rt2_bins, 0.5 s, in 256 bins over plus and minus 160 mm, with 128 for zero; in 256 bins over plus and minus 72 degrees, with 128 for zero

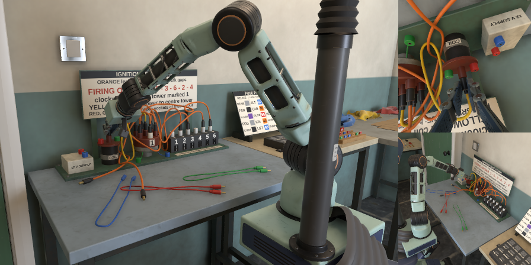R 650 284 139, 84 -1 -54, 1 100 0, 13. Base. Camera -398 655 387, 79 -57 -23, -58 -81 2

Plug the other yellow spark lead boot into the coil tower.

0 128 128 128 128 128 128 202 128 128 128
